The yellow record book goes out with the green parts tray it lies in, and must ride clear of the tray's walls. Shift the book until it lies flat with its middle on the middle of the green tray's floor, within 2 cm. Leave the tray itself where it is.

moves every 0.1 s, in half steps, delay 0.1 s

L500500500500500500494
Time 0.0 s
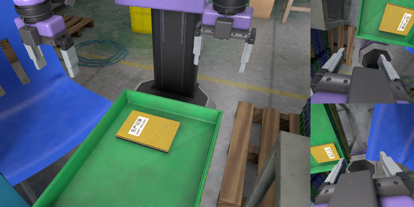C542 R437579368500600500407500537094e432480439 L535577365500600500407500537094e611504398

L486504496
L467512491500500500490
L440526483
L419542477500500500490
L404556473
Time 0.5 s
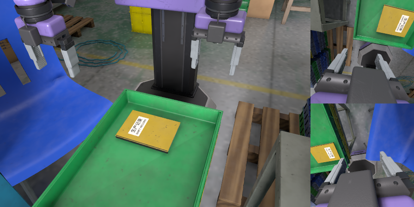C542 R437579368500600500407500537094e432480439 L531579363500600500407500537068e606502395

L394568471499500502489e383494426
L392578470e380510428
L392586472e379526432
L395592473e382536438
L397596473e384546445
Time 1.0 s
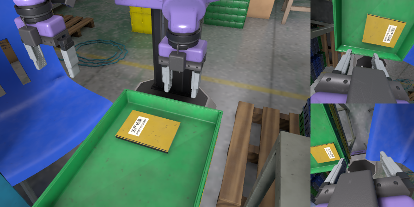C542 R437579368500600500407500537094e432480439 L511593358501600500407501537057e584499382

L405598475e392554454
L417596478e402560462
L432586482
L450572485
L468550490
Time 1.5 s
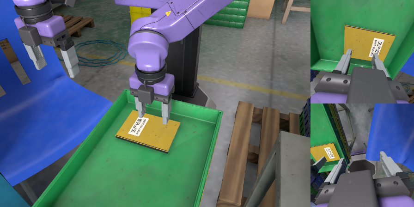C542 R437579368500600500407500537094e432480439 L495611354501600501407500537057e563509373

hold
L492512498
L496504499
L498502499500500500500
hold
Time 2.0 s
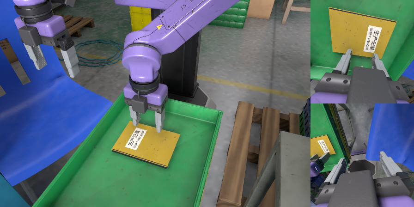C542 R437579368500600500407500537094e432480439 L491615353500600500407500537057e558513372

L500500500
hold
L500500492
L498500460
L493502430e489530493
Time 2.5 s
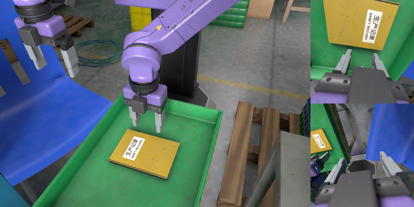C542 R437579368500600500407500537094e432480439 L491615353500600500407500537057e558513372

L492506409e482540491
L492512411e479542493
L496522437e481540493
L496528458
L497522456
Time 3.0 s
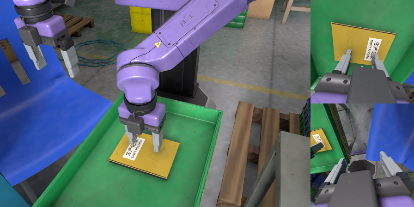C542 R437579368500600500407500537094e432480439 L490618338500600501407500537057e555520371

L495514439
L494508426
L494508426
L497508448
hold
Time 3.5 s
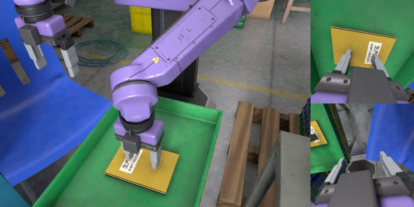C542 R437579368500600500407500537094e432480439 L489619327500600500407500537057e550526370

hold
hold
hold
L501508504
L501508511
L502508517
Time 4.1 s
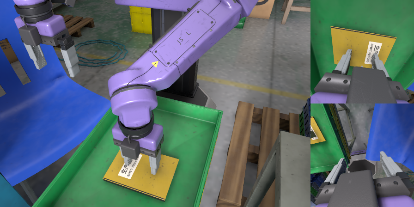C542 R437579368500600500407500537094e432480439 L488619325500600500407500537057e548528371

L503508521
L502508517
hold
hold
hold
L501488504e508494500
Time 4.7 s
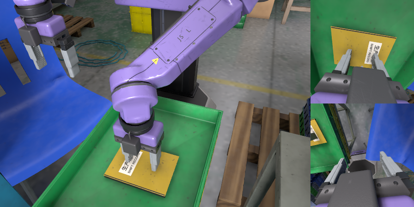C542 R437579368500600500407500537094e432480439 L488619327500600500407500537057e549526370

L502462507500500500522e516478500
L506426510500500500500e528454503
L510394519500500500517e540436506
L522384537
L532388554
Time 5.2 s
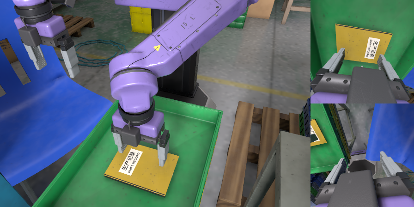C542 R437579368500600500407500537094e432480439 L489611328500600500407500537094e553521371

L539404564
L541424566
L530452551
L519474532
hold
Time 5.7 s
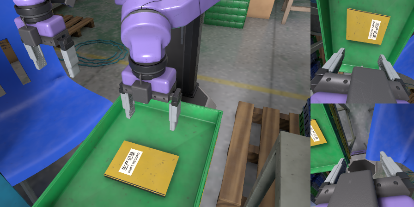C542 R437579368500600500407500537094e432480439 L496593339499600499407500537094e565507374

hold
hold
hold
L500500500
hold
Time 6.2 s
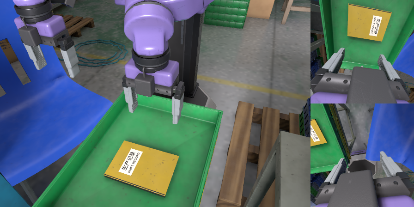C542 R437579368500600500407500537094e432480439 L497592340500600500407500537094e566505375

hold
hold
hold
hold
hold
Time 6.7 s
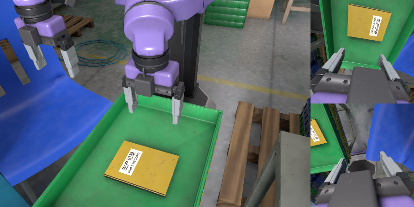C542 R437579368500600500407500537094e432480439 L497592340500600500407500537094e566505375

done
